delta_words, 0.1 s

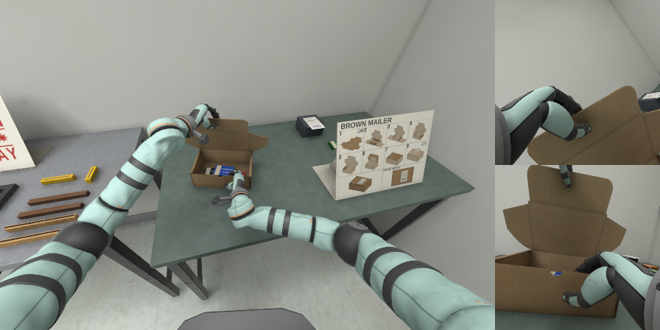R -71 532 451, -50 64 58, 40 -42 81, 29, tips 13 19 105, 17 60 105, 3 60 105. L -106 320 532, 44 70 56, -5 65 -76, 15, tips 13 -24 104, 18 -51 106, 4 -51 106. Base. Head -2 39. Camera 596, 0 71 71, 100 0 0

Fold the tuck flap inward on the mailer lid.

R down 1 near 2 open 1t500500500i500500500m500500500 L away 1 close 9t499496500i500506500m500506500 B500500500
